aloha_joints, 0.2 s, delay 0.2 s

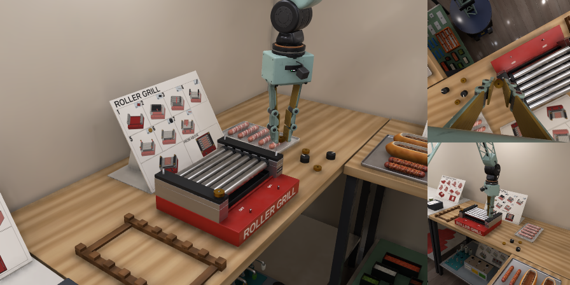R joints 1 35 114 0 32 -145, 722 -11 182, 0 0 -100, 59 81 0, 27. Torso joints 178. Base. Camera 195 1043 688, 54 -73 -42, -80 -60 1
[0.015, 0.603, 1.982, -0.001, 0.557, -2.527, 0.15, 0.178, 0.000, 0.000, 0.000]

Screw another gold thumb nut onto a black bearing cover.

[-0.002, 0.620, 1.977, 0.013, 0.546, -2.893, 0.00, 0.178, 0.000, 0.000, 0.000]
